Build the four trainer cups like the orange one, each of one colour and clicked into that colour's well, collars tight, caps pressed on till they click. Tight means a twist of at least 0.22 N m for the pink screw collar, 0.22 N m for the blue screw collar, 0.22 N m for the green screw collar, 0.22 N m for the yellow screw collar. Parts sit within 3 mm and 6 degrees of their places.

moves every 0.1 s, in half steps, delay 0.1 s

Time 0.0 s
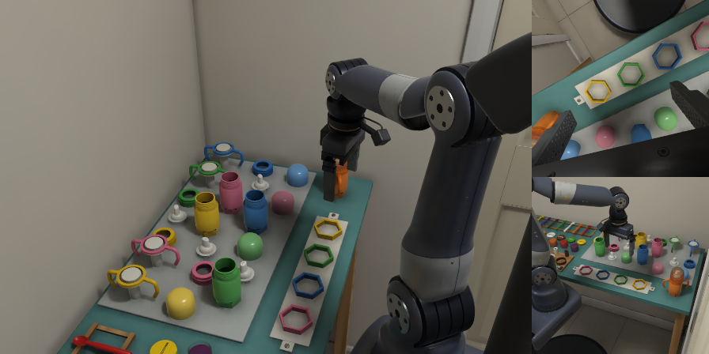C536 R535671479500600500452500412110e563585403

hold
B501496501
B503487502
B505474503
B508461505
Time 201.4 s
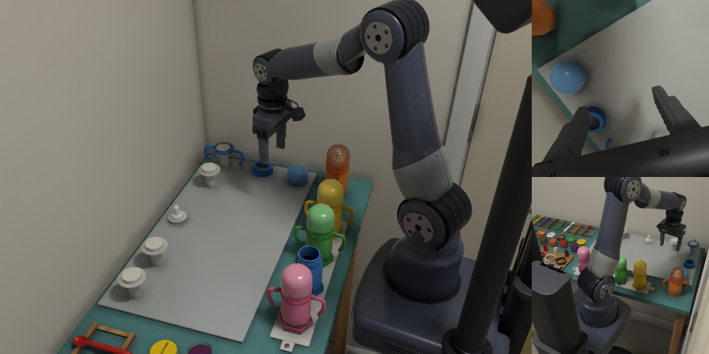C536 R497692538500600499452500412072e552593486

R427528574503486501500
R427528574501486502500
R428526576501488502500
R429526573501488502500
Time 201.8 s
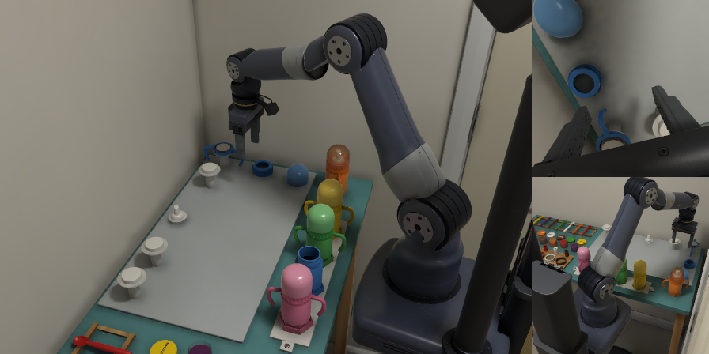C536 R480699557501600499462500407072e535610503

R439524563501490502500
R451518552501492502500
R466510537501494502500
R480506522
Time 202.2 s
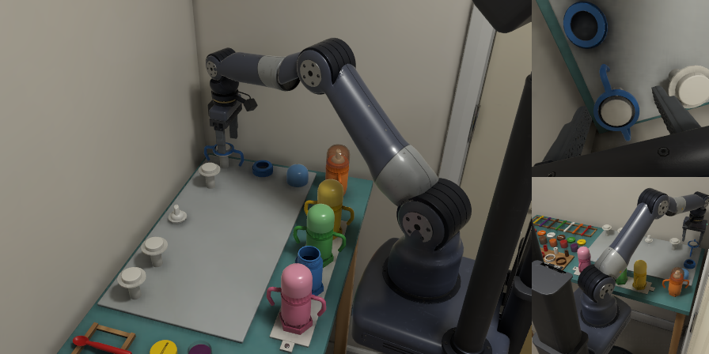C536 R468704569500600499469500405072e527622511

R492502511
hold
R502498499
hold
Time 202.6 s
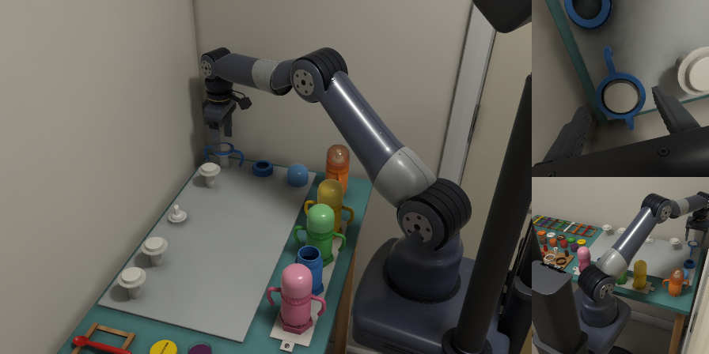C536 R465705572500600500470500405072e525627514

hold
hold
R503498496
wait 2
R502498499
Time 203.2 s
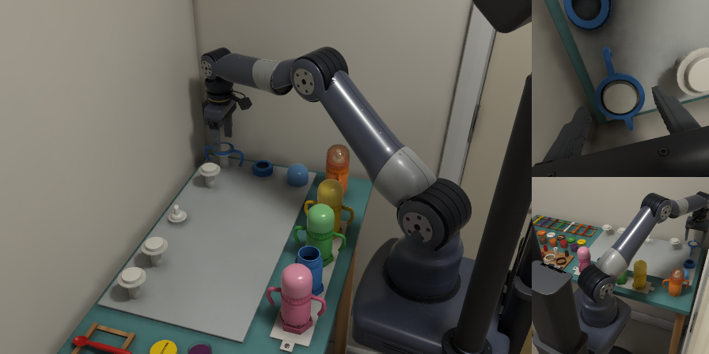C536 R465705572500600500470500405072e525626513

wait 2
R502516499
R502530499
R502528499
R502512499
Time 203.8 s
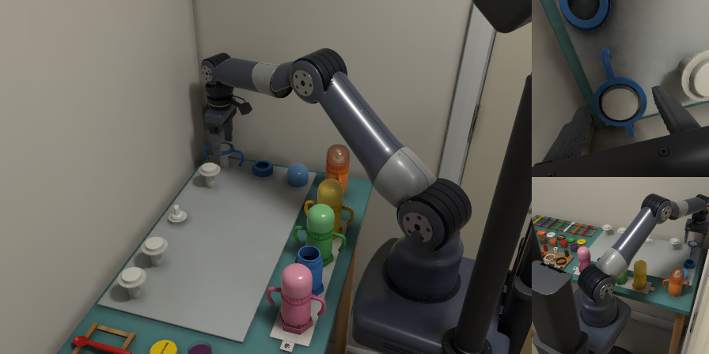C536 R465709572500600500470500405072e524627514

hold
R502500499
R502500499500498500483
hold
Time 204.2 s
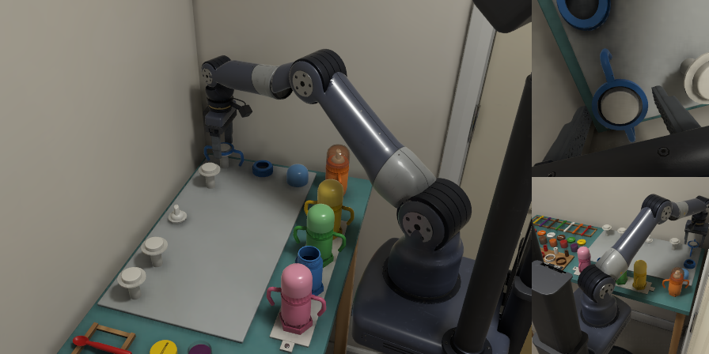C536 R465710572500600500470500405072e524628514

hold
hold
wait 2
R502474499
R504448495
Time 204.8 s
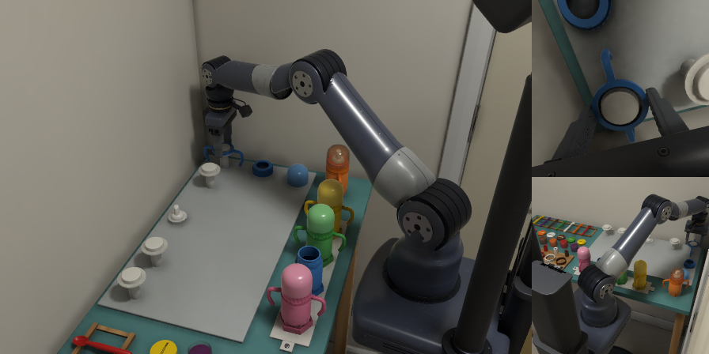C536 R465710572500600500470500404059e524628514

R510422481
R515412465
R525416445
R533428432
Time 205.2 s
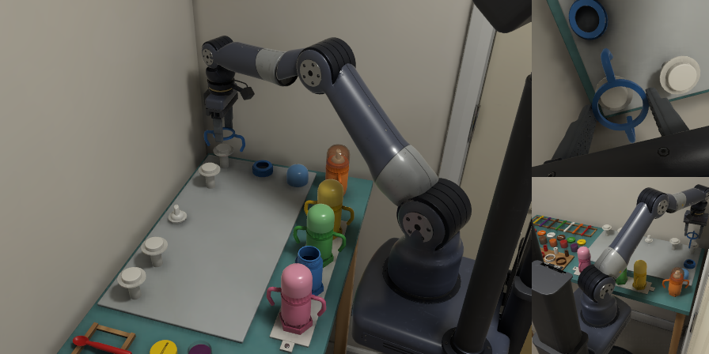C536 R467693567500600500470500405059e528620510

R540440419500498500500
R541454413
R542464411
R543468408
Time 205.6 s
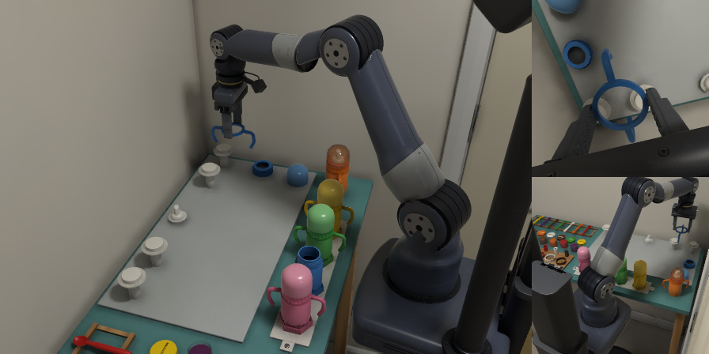C536 R475681549499600500471500404059e538604496

R544474405499498498500
R547480406
R546484404
R545486407
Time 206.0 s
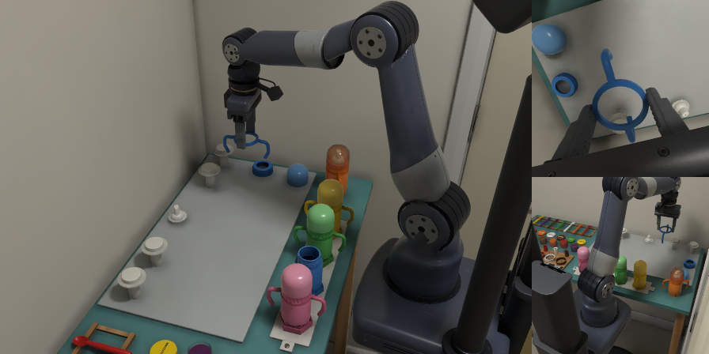C536 R485676528500600501472501404059e550593482

R547490406
R546492404
R544492405498498501500
R545492407
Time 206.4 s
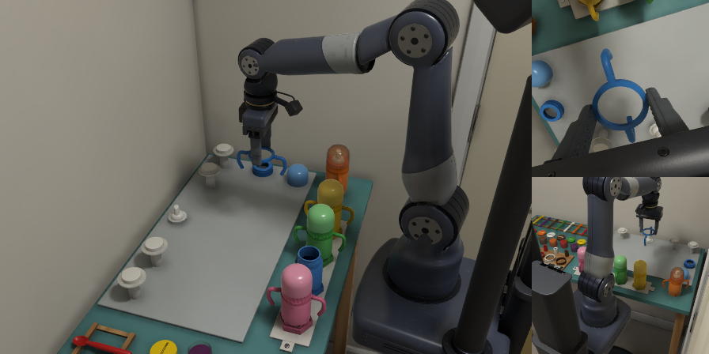C536 R494674507500600501472501404059e563587469

R545490407
R544490405
R544492405499498498500
R543494408
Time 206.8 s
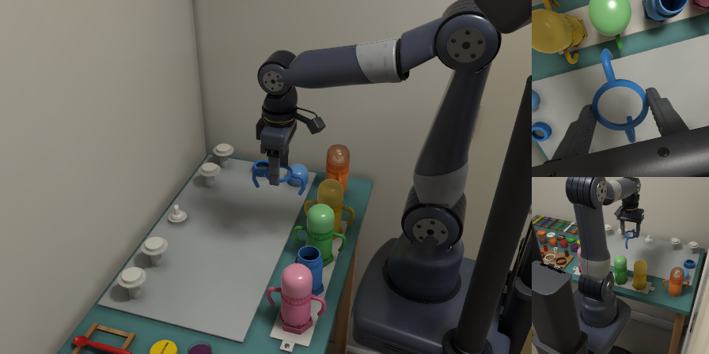C536 R504672484500600501473501404059e582585459

R544496405
R545500407
R542516411
R537534418497498499500
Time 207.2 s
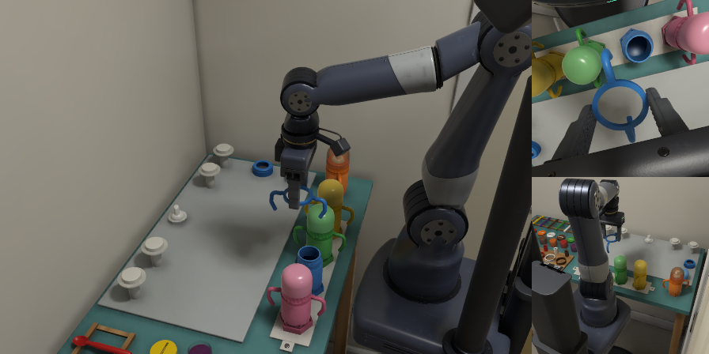C536 R513672466500600501474501404059e592586459

R525562445
R511584474
R503586489
R501572497
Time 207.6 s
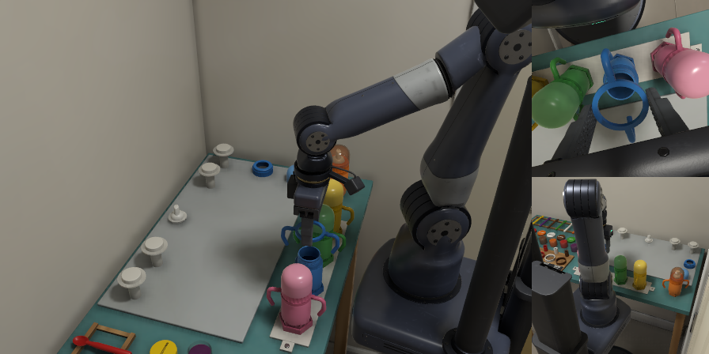C536 R517687455500600500475500403059e593586461

R500548500
R499530503
R501514502
hold
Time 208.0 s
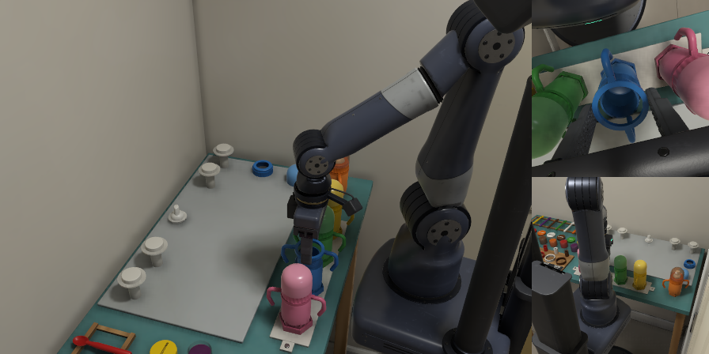C536 R517697455500600500475500403059e584585461

hold
hold
R498500501
hold
R500504500500498500500
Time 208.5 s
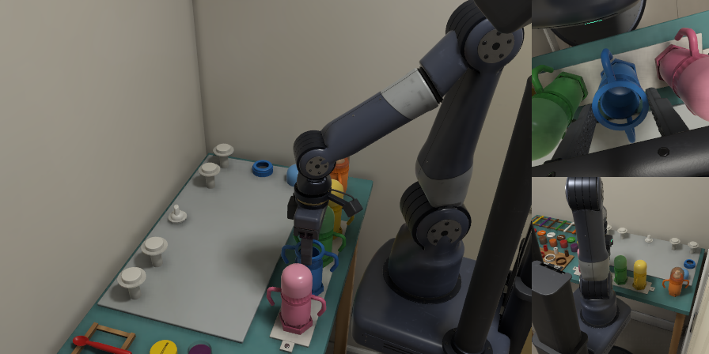C536 R517697455500600500475500403059e584585461

R501512502500496500500
R501520502
R501526502
R503524501
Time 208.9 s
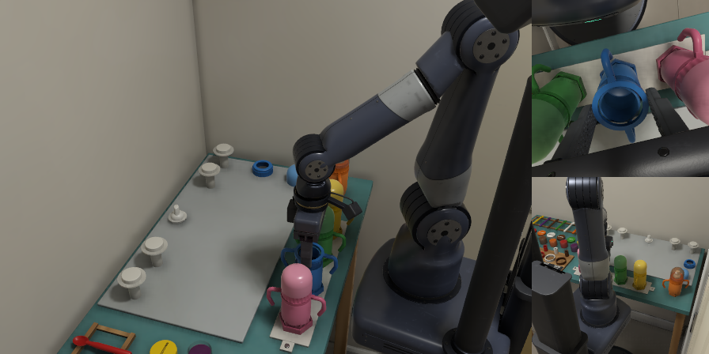C536 R517699455500600500476500403059e582585460

R501518502
R500512500
R500506500
hold
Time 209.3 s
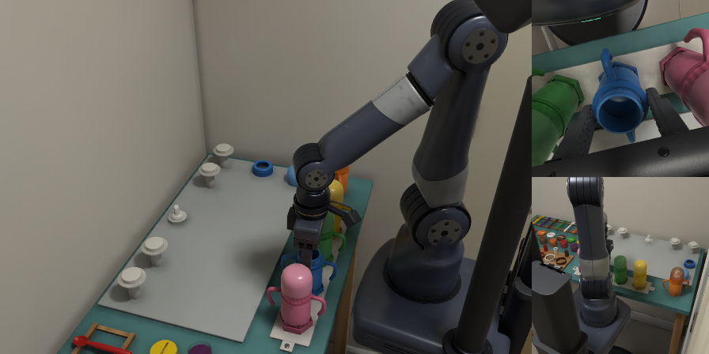C536 R517704455500600500476500403059e578585460

hold
R501502502498500501513
hold
hold
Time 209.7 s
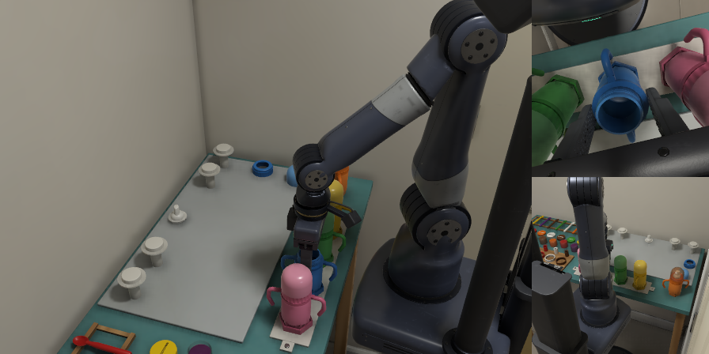C536 R517704455500600500476500403063e578585460

hold
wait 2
R500498500
R500494500
R496478505500498500500
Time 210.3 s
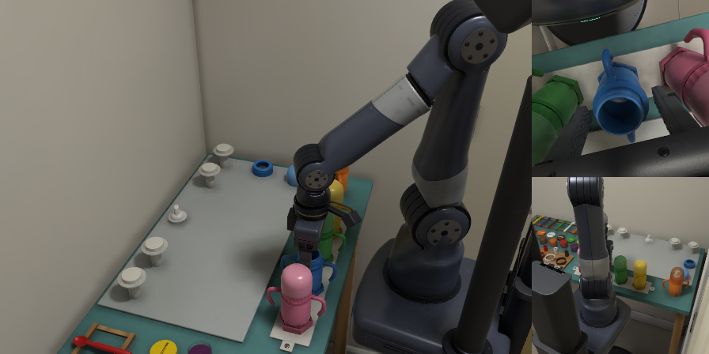C536 R517704455500600500476500403072e578585460

R488460511500496500500
R463454527500494500500
R440460544500492500482
R426478557502492499500
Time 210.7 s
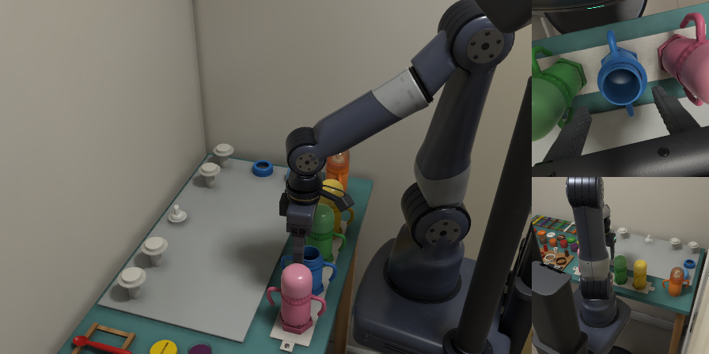C536 R511696459500600500480500402071e580585460

R423494558502492499468
R419508560500492500500
R419514560501492502500
R421518559501492502500
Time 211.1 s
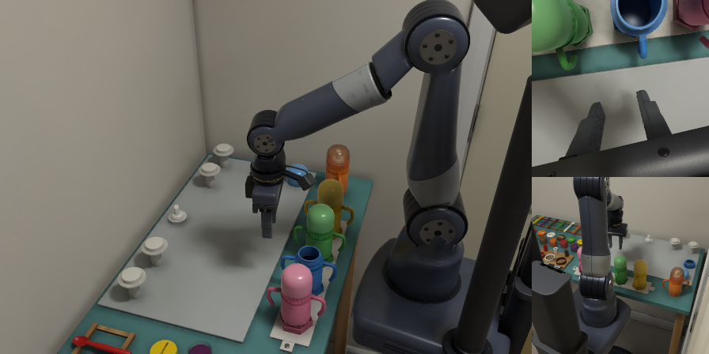C536 R494695472501600500486500401035e565586462

R422520557501492502500
R421522559501492502500
R421520559500492500500
R423518558500492500500
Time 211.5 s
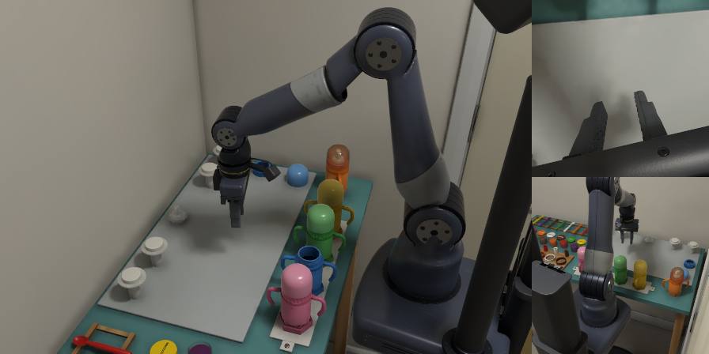C536 R477700485500600500492500400034e547591468

R421520559501492502500
R423520558501492502500
R421520559501492502500
R422520557501492502500
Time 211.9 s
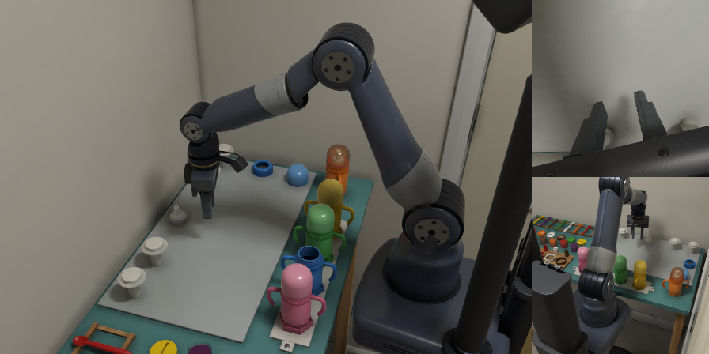C536 R460705498501600499498499400034e532600475

R424518557501492502500
R434516550501492502500
R445514541501494502500
R461508528501496502500
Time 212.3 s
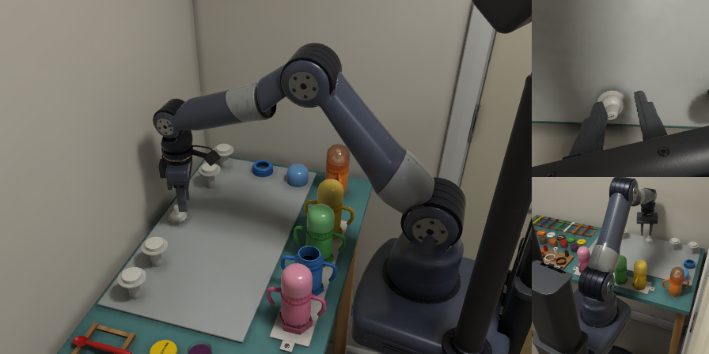C536 R444709510500600500504500400034e518612482

R477504517
R491500509500498500500
R499500503
hold
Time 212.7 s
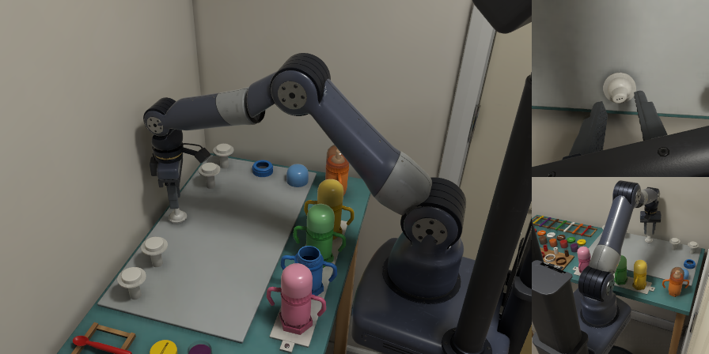C536 R440710513500600500506500400034e514618485

hold
R502520499
R503542501
R503536501
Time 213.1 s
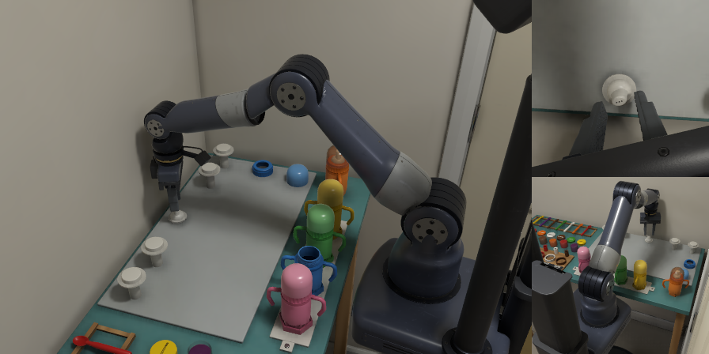C536 R440714513500600500506500400034e513619485

R503516501
R502506499
hold
hold
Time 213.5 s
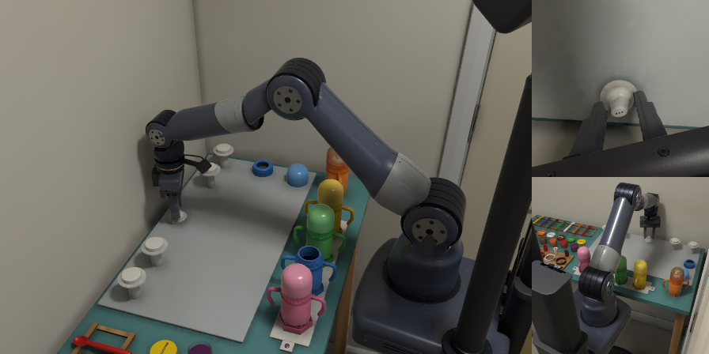C536 R440718513500600500506500400034e512621486

R503496501501500502481
hold
hold
R502500499
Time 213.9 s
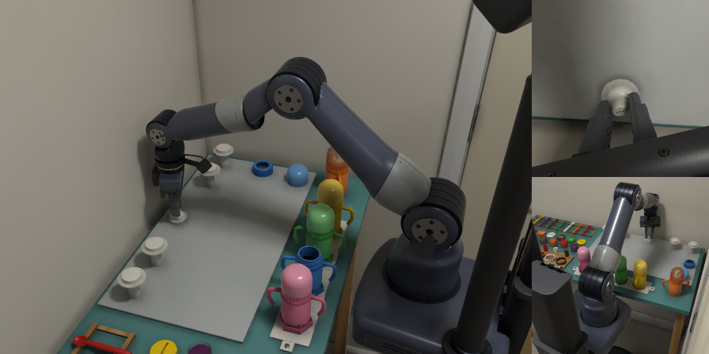C536 R440717513500600500506500400020e512620486

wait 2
R509478495
R518458488
R543448470500502500500
R565452453
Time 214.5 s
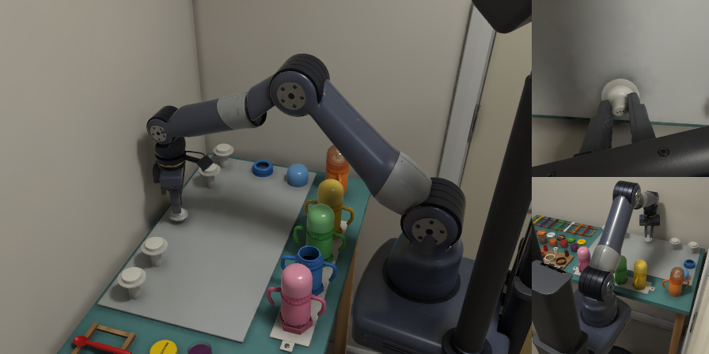C536 R442713512500600500506500400020e514617484

R578458443
R583468443
R583472443
R584472440
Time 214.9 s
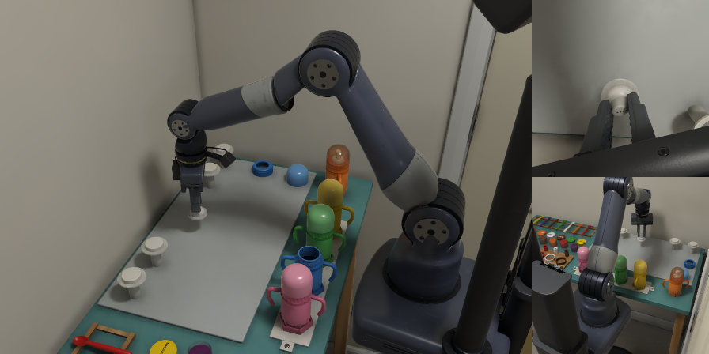C536 R457704501499600500505501400020e528603477

R584472440499502498500
R582472441
R582472441
R582474441
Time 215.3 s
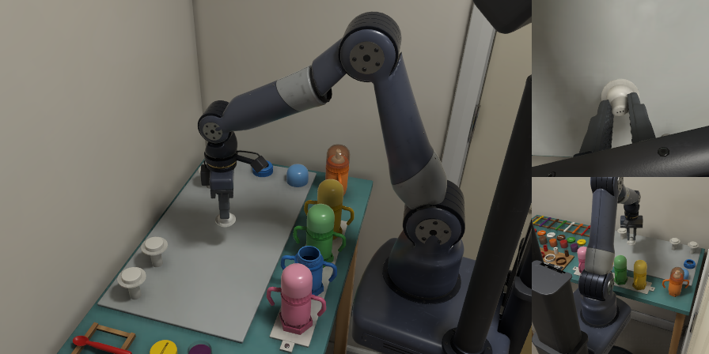C536 R476698486500600500504500400020e548591467

R582474441
R582472441
R580472442500502500500
R582472441
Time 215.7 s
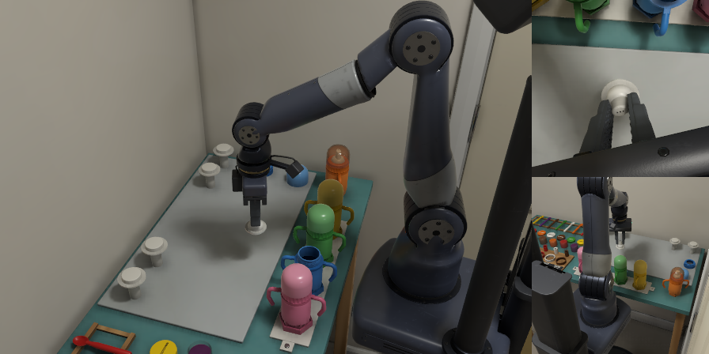C536 R492692474500600501504501400020e563587463

R583474443497502499500
R579478445
R569490451
R554504461
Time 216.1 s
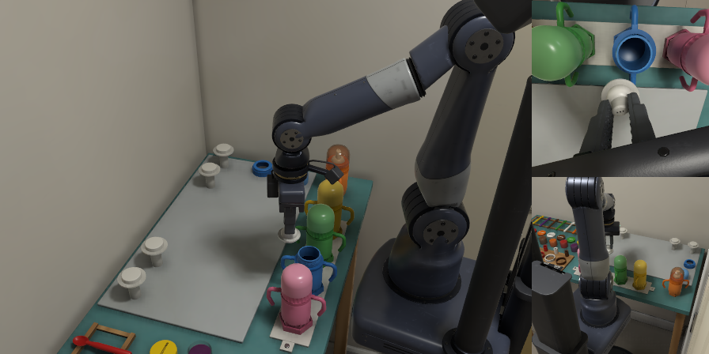C536 R509687461499600500503500400020e583585460

R530516476
R515518490
R504512498
hold
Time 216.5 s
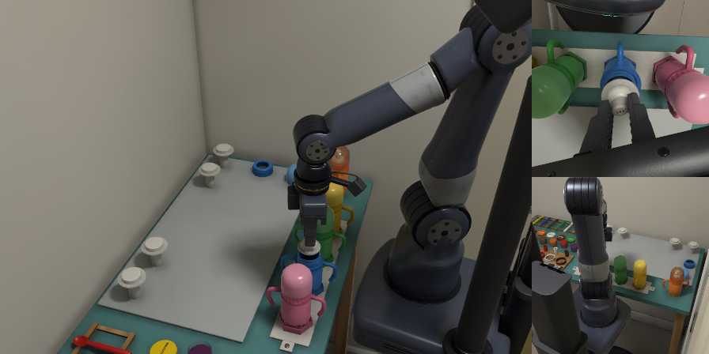C536 R517689455500600500503500400020e590586461

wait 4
R499500503
hold
hold
hold
R500508500
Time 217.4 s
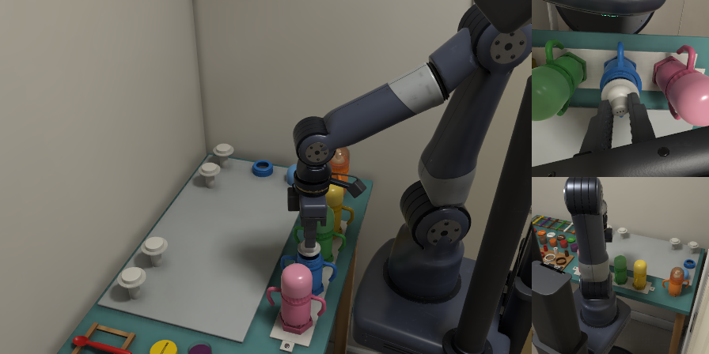C536 R517690455500600500503500400020e589586461

R501516502
R501516502
R501512502
hold
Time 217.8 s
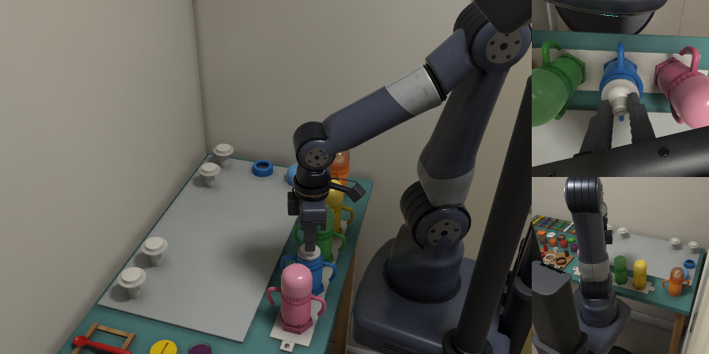C536 R517693455500600500503500400020e587586461

hold
R500500500
hold
R500500500500500500514
hold
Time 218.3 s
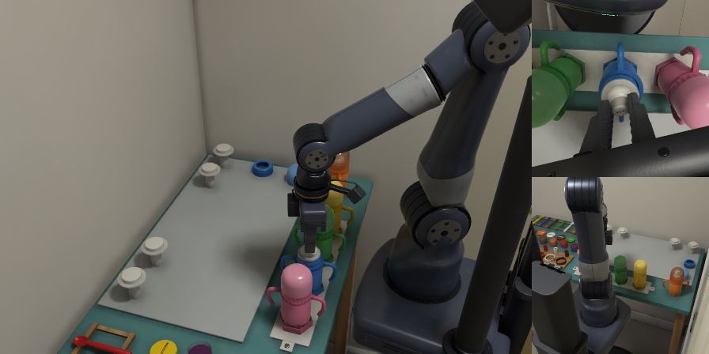C536 R517693455500600500503500400020e587586461

hold
hold
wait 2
R501474502
R498452508500500500516
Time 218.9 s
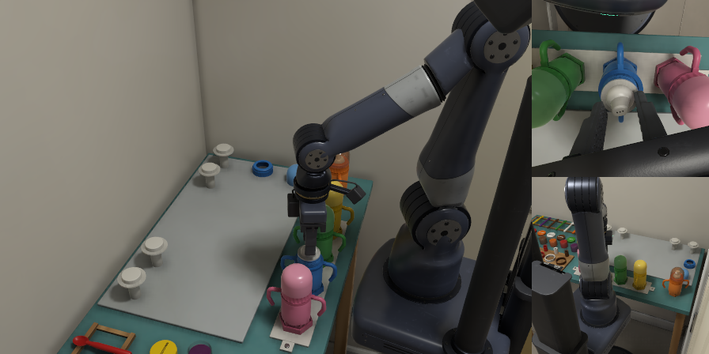C536 R517693455500600500503500400034e588586461

R490452540
R484468575500502500535
R479494596500510500500
R475516605502518499500
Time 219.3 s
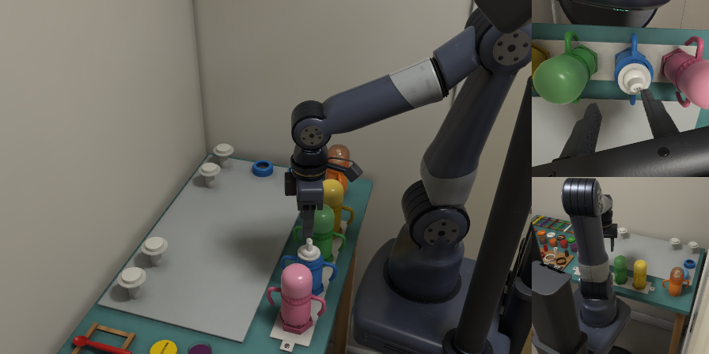C536 R515684464499600500502500400052e591586460

R474526606502526499500
R474526606502532499500
R476526609502536499500
R476528609503536501500
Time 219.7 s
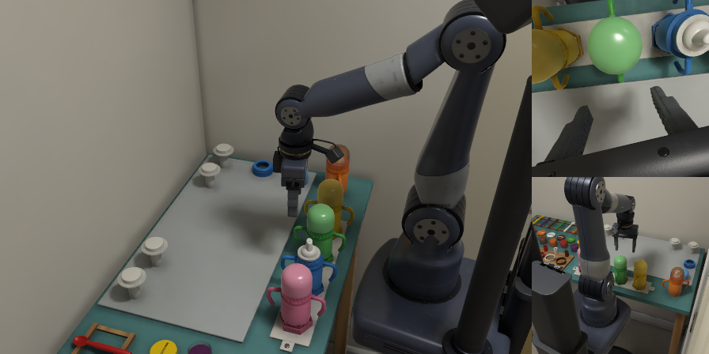C536 R510689486500600499484499401069e578585461

R475528607501534502500
R475528607500534500500
R475528607502536499500
R475528607503536501500
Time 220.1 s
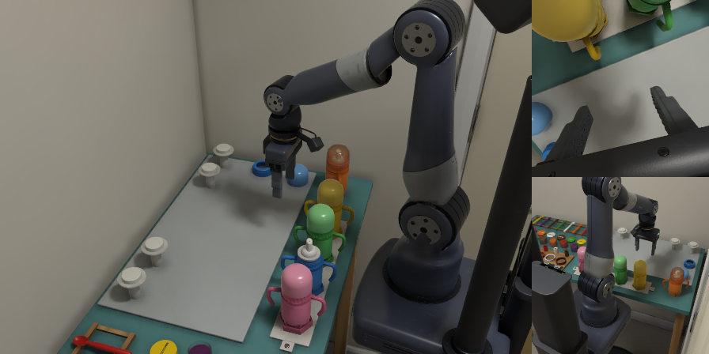C536 R505695510500600499459499409069e563587471

R474528610503536501500
R475526607502534499500
R474526606500534500500
R474528606501534502500
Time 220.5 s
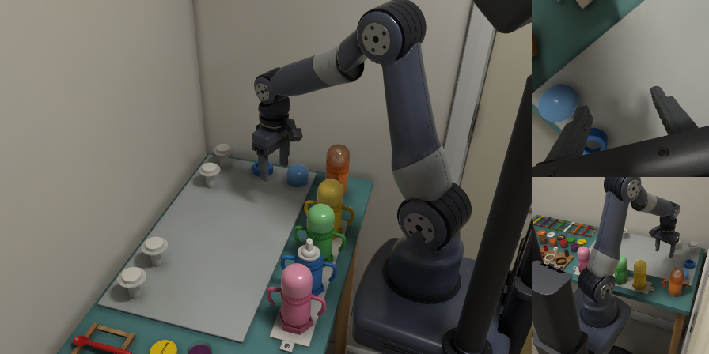C536 R499700533501600500437500423069e551594486

R476530607503534501500
R477530604503534501500
R480534584500530500500
R485538561500524500500
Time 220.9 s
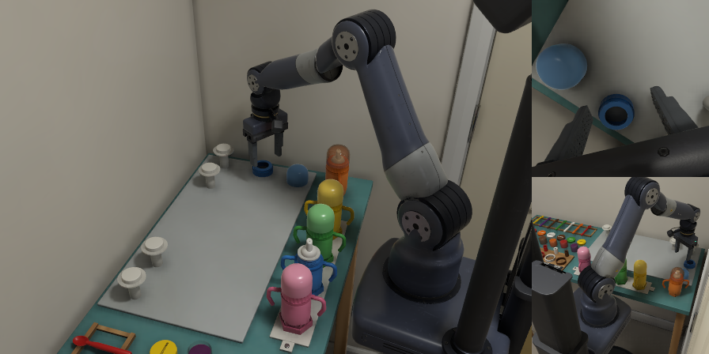C536 R494707556500600500419500441069e543604501

R491536534503518501500
R497528515503510501500
R500514504
R500502500501502502500
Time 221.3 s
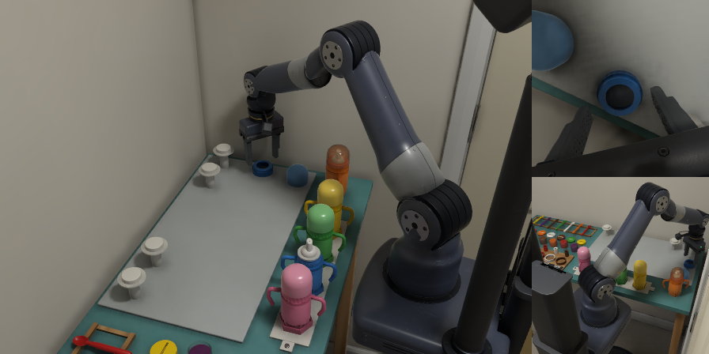C536 R492715565500600500412500453069e539611509

hold
R502498499500500500500
hold
R502502499
R502522499
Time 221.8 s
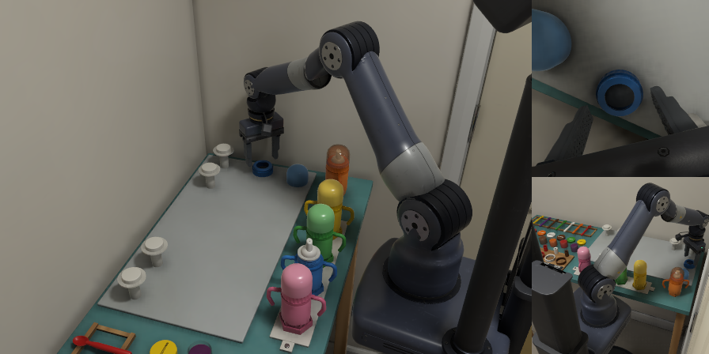C536 R492715566500600500411500454069e539611509

R502542499
R502536499
R502518499
hold
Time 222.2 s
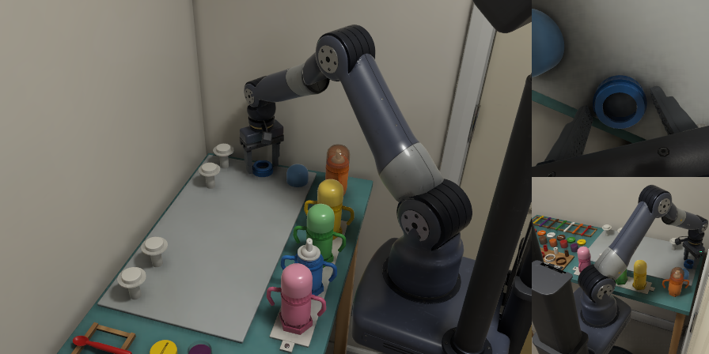C536 R492722566500600500411500454069e537614511

hold
R501498497500500500484
hold
hold
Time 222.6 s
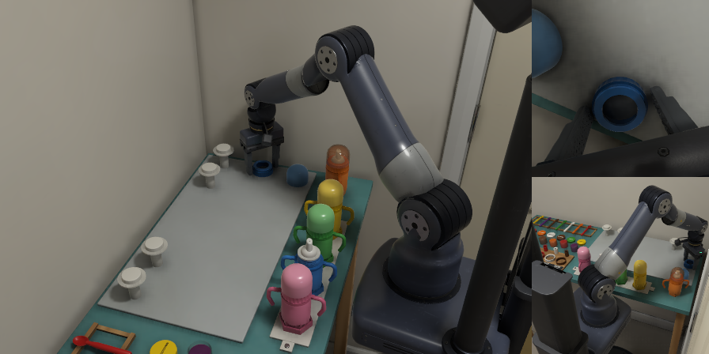C536 R492723566500600500411500454066e537614512

hold
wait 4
R504498498
hold
hold
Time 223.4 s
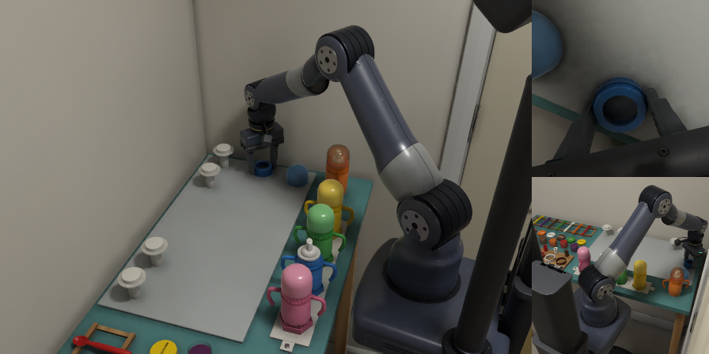C536 R492723565500600500411500454057e537614511

hold
R502478492500494500500
R506456481500486500500
R512444452500478500500
R519444426500472500500
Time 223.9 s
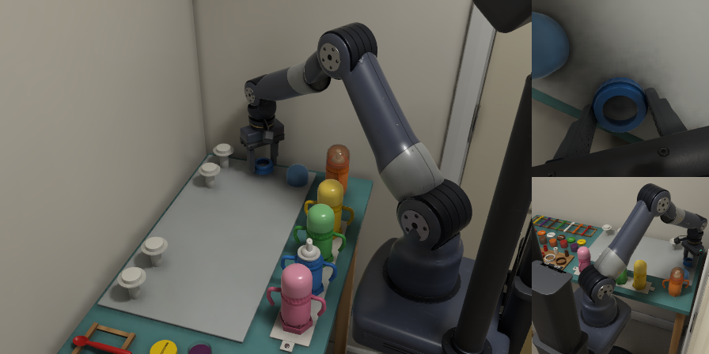C536 R493718564500600500414500449057e538611509

R523450410500470500500
R524458407500470500500
R523462405500470500500
R523462405499470498500
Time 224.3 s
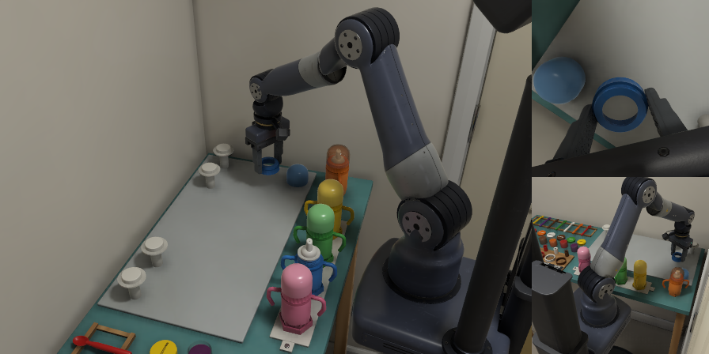C536 R497707546500600501427500432057e546599495

R525462404497470499500
R524464407498472501500
R524462407500472500500
R523462405499470498500
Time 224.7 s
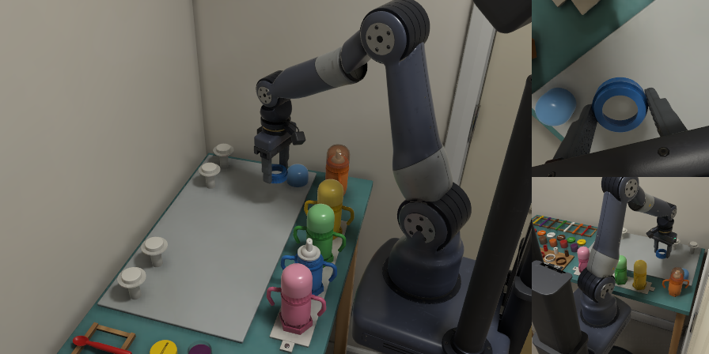C536 R501699525500600500443500417057e555591480

R523462405497470499500
R522464408498470501500
R524462407500470500500
R523462405499470498500
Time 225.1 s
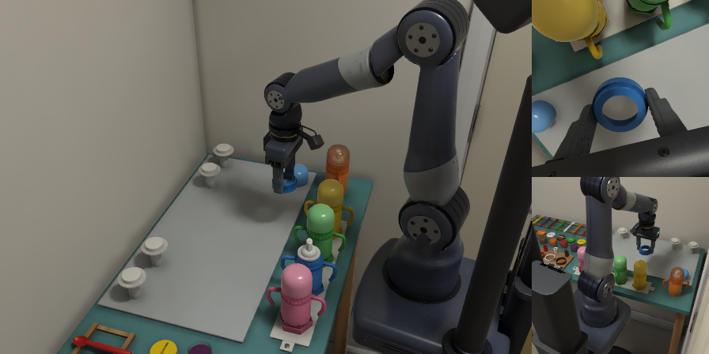C536 R506691505500600501464500407057e568586467

R521464406497470499500
R521464409497470499500
R521466406498470501500
R523472405498472501500
